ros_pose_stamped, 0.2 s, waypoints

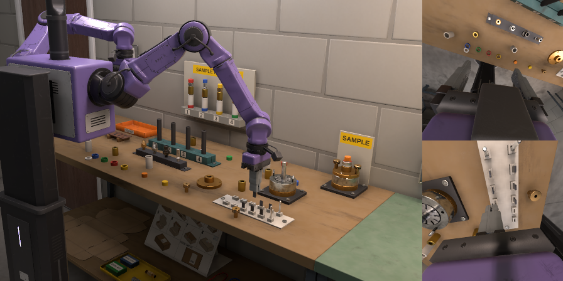R 266 -637 70, 0 0 -100, -99 15 0, 2. L 358 -5 307, 0 0 -100, 0 -100 0, 94. Base. Camera -957 -1215 646, 81 50 -30, 53 -85 2
right_pose: {position: {x: 0.2664, y: -0.6372, z: 0.0700}, orientation: {x: 0.651, y: -0.759, z: 0.001, w: 0.001}}
right_gripper: {position: 0.0020}
left_pose: {position: {x: 0.3585, y: -0.0047, z: 0.3074}, orientation: {x: -1.000, y: 0.000, z: 0.000, w: 0.000}}
left_gripper: {position: 0.0940}
base: {forward: 0.0000, left: 0.0000, turn_left: 0.000}

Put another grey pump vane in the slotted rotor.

right_pose: {position: {x: 0.3055, y: -0.6540, z: 0.1207}, orientation: {x: 0.651, y: -0.759, z: 0.000, w: 0.001}}
right_gripper: {position: 0.0000}
left_pose: {position: {x: 0.3588, y: -0.0043, z: 0.3072}, orientation: {x: -1.000, y: 0.000, z: 0.000, w: 0.000}}
base: {forward: 0.0001, left: 0.0000, turn_left: 0.000}
